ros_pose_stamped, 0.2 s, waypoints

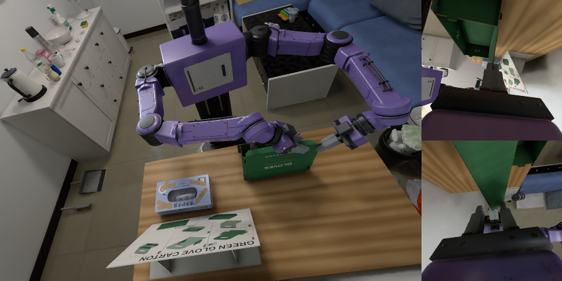R 537 195 229, 16 73 -66, -99 14 -9, 36. L 553 264 189, -10 -76 -64, 99 -15 4, 1. Base. Camera 810 -78 818, -57 -1 -82, 26 95 -20
right_pose: {position: {x: 0.5371, y: 0.1953, z: 0.2285}, orientation: {x: -0.609, y: 0.677, z: 0.240, w: 0.337}}
right_gripper: {position: 0.0363}
left_pose: {position: {x: 0.5533, y: 0.2645, z: 0.1891}, orientation: {x: 0.693, y: 0.584, z: -0.310, w: 0.287}}
left_gripper: {position: 0.0014}
base: {forward: 0.0000, left: 0.0000, turn_left: 0.000}

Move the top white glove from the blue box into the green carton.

right_pose: {position: {x: 0.5389, y: 0.1950, z: 0.2204}, orientation: {x: -0.611, y: 0.677, z: 0.237, w: 0.334}}
right_gripper: {position: 0.0361}
left_pose: {position: {x: 0.5540, y: 0.2653, z: 0.1889}, orientation: {x: 0.691, y: 0.587, z: -0.310, w: 0.285}}
left_gripper: {position: 0.0004}
